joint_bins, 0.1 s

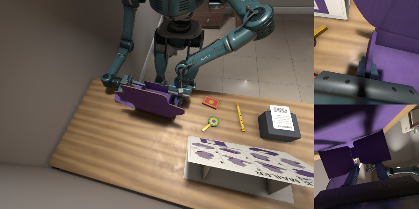R joints 22 14 -5 74 96 -89 101, 485 -95 77, 1 99 -15, -100 2 9, 44. L joints 94 27 -125 101 51 -52 91, 524 115 35, 50 -2 -87, -8 -100 -2, 9. Torso joints 417. Base. Camera 871 192 726, -42 -24 -88, -27 95 -13

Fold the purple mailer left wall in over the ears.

129 123 124 128 124 131 129 103 126 139 130 133 122 127 124 11 128 128 128 128
